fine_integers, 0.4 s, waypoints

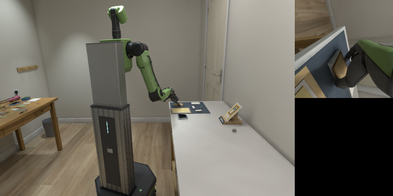R 493 -341 19, 33 -58 -74, 88 48 1, 36, tips 15 11 124, 15 81 126, 6 43 70, -10 41 62. Base. Camera -1149 -761 561, 88 40 -27, 40 -92 -4
49256,-34094,1899,12571,21217,-4748,3602,1530,1121,12433,1546,8102,12553,598,4345,6951,-997,4067,6188,0,0,0

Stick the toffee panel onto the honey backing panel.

49045,-34151,3700,12555,21135,-4723,2155,1519,1514,12421,1575,7705,12537,596,4346,6982,-998,4045,6248,2,0,-3
